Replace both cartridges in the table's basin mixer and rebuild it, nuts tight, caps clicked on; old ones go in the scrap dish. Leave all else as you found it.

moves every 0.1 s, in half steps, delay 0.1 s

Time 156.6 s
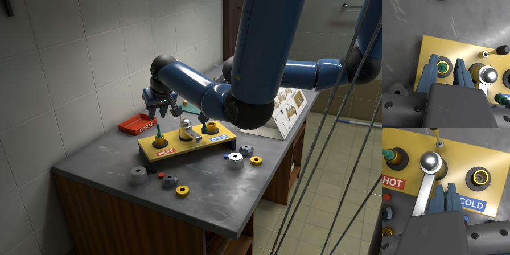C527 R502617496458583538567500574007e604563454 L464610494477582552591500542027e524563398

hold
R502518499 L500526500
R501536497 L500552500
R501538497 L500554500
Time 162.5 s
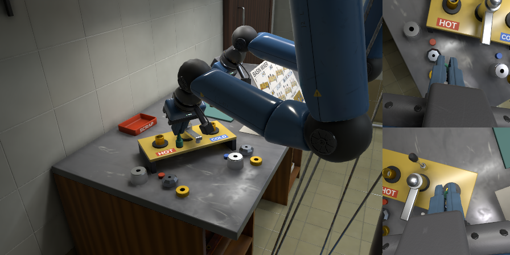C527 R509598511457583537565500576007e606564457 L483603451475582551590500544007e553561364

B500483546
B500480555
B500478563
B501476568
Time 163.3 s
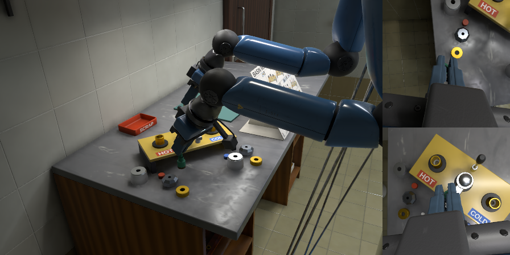C527 R487598488447583518532500595007e598564473 L485603423458582538567500574007e581561367

B501473577
B501474574
B501475570
B501478563
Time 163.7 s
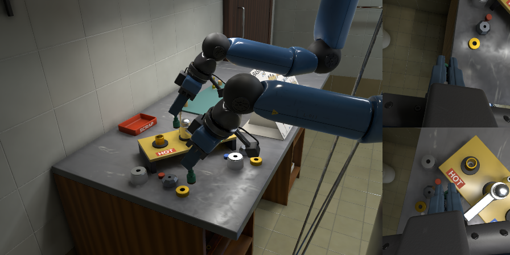C527 R478598469444583504507500600007e588564483 L493603405449582526546500589007e601561377

B500480556
B500483547
B500487538
B500490529
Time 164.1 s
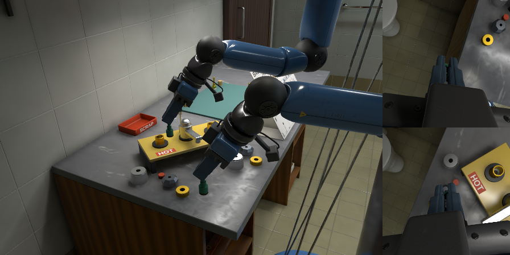C527 R475598458444583496493500600007e582564487 L498603397446582519533500594007e608561383

B500494518
B500498507
hold
hold
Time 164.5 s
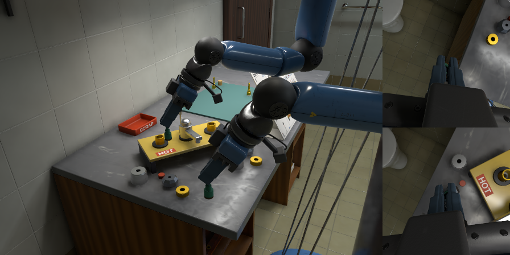C527 R474598454444583494489500599007e579564488 L500603394446582516529500596007e612561386

hold
hold
hold
R499504502 L504494501
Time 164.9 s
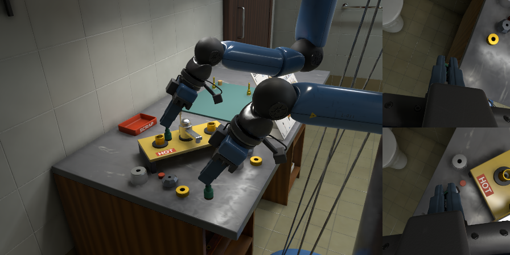C527 R474598453444583494489500599007e580564488 L500603394446582517529500596007e612561385

R500514500e500516500 L503506499e502514501
R501530498e500534500 L501526498e500534500
R501544498e500544500 L500544500e500544500
R500552500e502544501 L500552500e500542500
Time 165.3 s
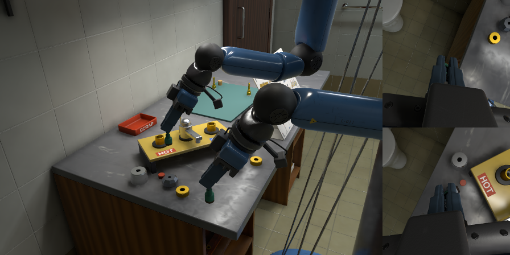C527 R474604453444583494489500599007e580567488 L500606394446582516529500596007e612564386

R500550500e502542501 L500550500e500542500
R501542503e502542501 L500542500e500542500
R502538501e500542500 L502538501e500542500
R500538500e500542500 L502538501e500542500
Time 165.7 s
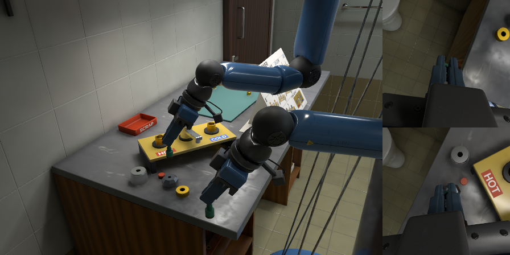C527 R474614454444583494489500599007e580576488 L500617394446582517529500596007e612573386

R500540500e498542499 L500540500e500542500
R500534500e498542499 L500534500e498542499
R500518500e498532499 L500518500e498532499
L500504500
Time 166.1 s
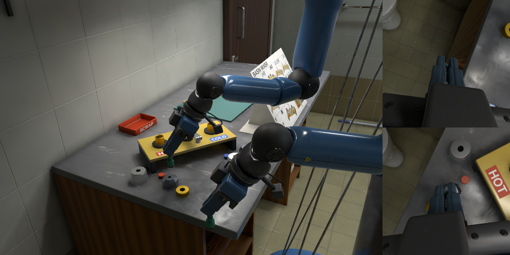C527 R474622453444583494489500599007e580587488 L500625394446582517529500596007e612584385

hold
hold
hold
R490492524500502500500
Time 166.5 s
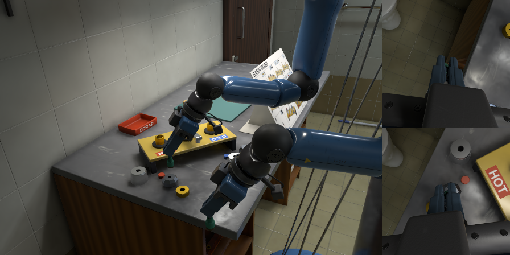C527 R474622454444583494489500599007e579587488 L500625394446582517529500596007e612585385

R477482551
R467474574500504500500
R461470588
R457468593500504500500
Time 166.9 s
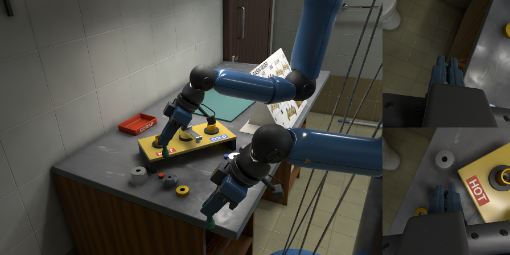C527 R467617468444583495491500600007e576587489 L500625394446582517529500596007e612584385

R456470595500506500500
R458474596
R459474594502504501500
R459476594502504501500
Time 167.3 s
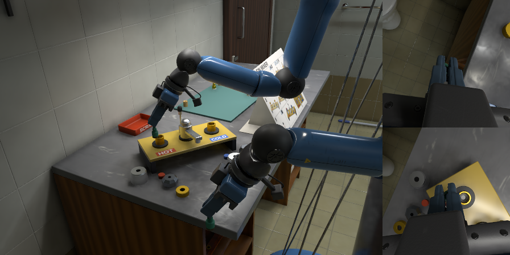C527 R459612487444583496493500600007e570586491 L500625394446582517529500596007e612584385

R456478595500504500500
R456482597500504500500
R456484597500504500500
R458488596500504500500
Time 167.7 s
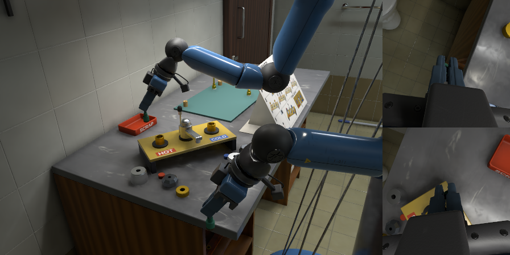C527 R449607508444583498496500600007e559583497 L500625394446582517529500596007e612584385

R458492598502504501500
R458500598502504501500
R458506596500504500500
R459518594499504502500
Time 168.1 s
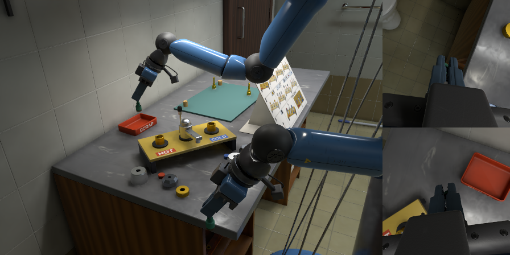C527 R439607532444583500499500600007e546575508 L500625394446582517529500596007e612584385

R461534588499504502500
R467554574500506500500
R476566555
R486562529502504501500
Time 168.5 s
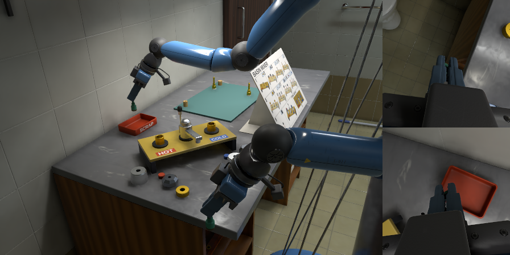C527 R431618548444583501502501600007e538568516 L500625394446582516529500596007e612584385

R496546511502504501500
R500526500
hold
hold
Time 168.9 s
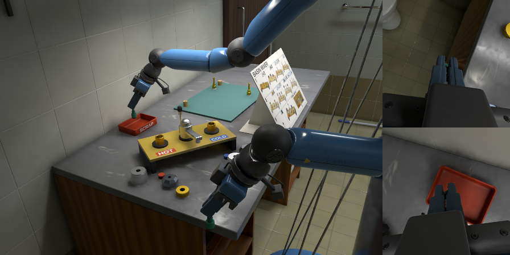C527 R431624550444583502504500600007e536566517 L500625394446582517529500596007e612584385

hold
hold
hold
R501500498
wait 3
R501522498
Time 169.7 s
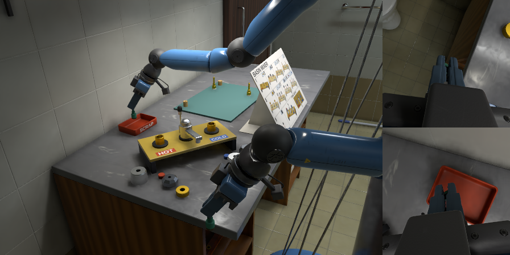C527 R431625550444583502504500600007e536566516 L500625394446582517529500596007e612584385

R501544496
R503550497
R502542501
R502532501
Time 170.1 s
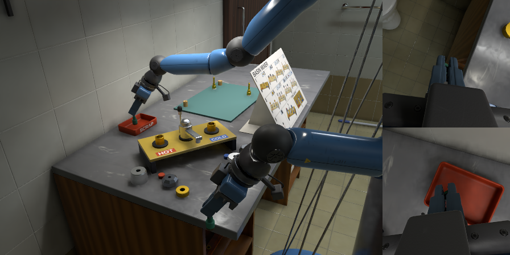C527 R431633549444583502504500600007e535565517 L500625394446582517529500596007e612584385

R502522501
R500512500
hold
hold
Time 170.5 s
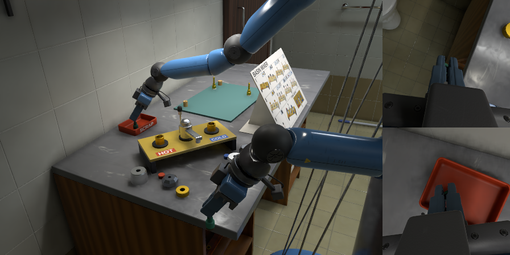C527 R431637549443582502504500600007e534564518 L500625394446582517529500596007e612584385

hold
R501502498500500500521
hold
hold
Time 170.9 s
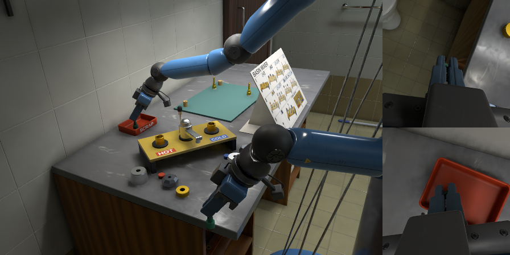C527 R431637549443582502504500600007e534564518 L500625394446582517529500596007e612584385

hold
hold
hold
R502496501 L499496497
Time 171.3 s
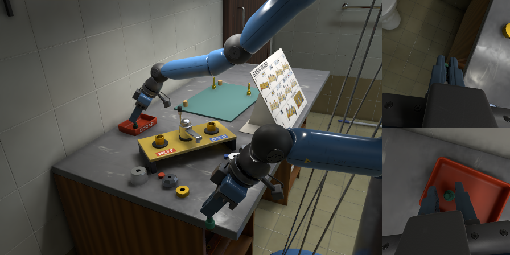C527 R431638549443582502504500600028e534564517 L500625394446582517529500596007e612585385

R500476500 L486482491
R500456500 L474466483
R500452500 L460464474
R502462501 L453460470
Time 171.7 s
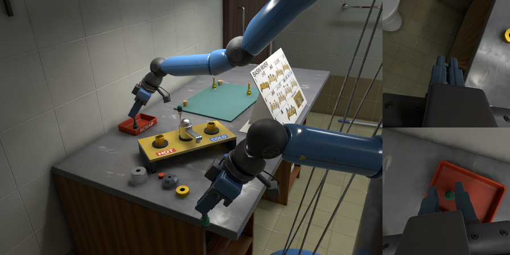C527 R431631549443582502504500600028e535566517 L496620391445582517529500596007e608585386

R500478500 L460464474
L472474482
R500500500 L487488489
L497494497
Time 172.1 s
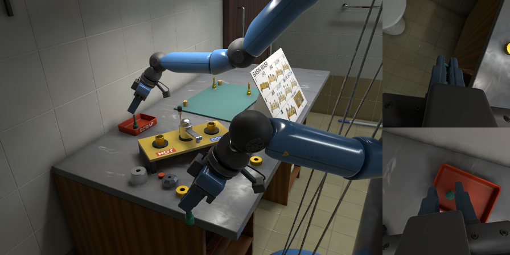C527 R431628549443582502504500600028e537567516 L489614386446582517529500596007e597588386

hold
hold
hold
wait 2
L503500499
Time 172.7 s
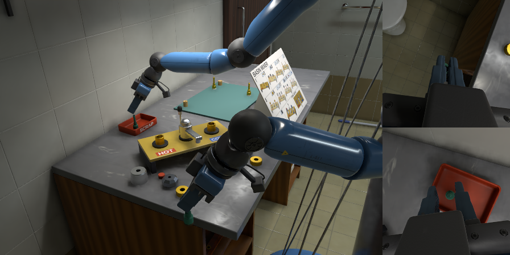C527 R431628549443582502504500600028e537567516 L488614386446582517529500596007e597588386

hold
hold
hold
R500494500 L500494500
R500480500e498480499 L500482500e500482500
